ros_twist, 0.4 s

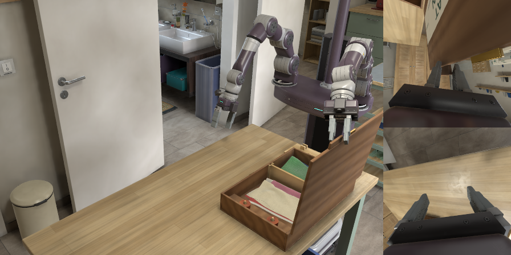R 549 -180 138, 38 1 -92, -92 0 -38, 94. L 710 427 384, 70 41 -59, -35 91 21, 29. Base. Camera 1702 842 953, -61 -64 -47, -73 69 0

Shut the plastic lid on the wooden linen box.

right_twist: {linear: {x: 0.000, y: 0.000, z: 0.000}, angular: {x: 0.00, y: 0.00, z: 0.00}}
right_gripper: {position: 0.094}
left_twist: {linear: {x: -0.003, y: -0.055, z: 0.004}, angular: {x: 0.11, y: 0.13, z: -0.11}}
left_gripper: {position: 0.029}
cmd_vel: {linear: {x: 0.000, y: 0.000}, angular: {z: 0.000}}
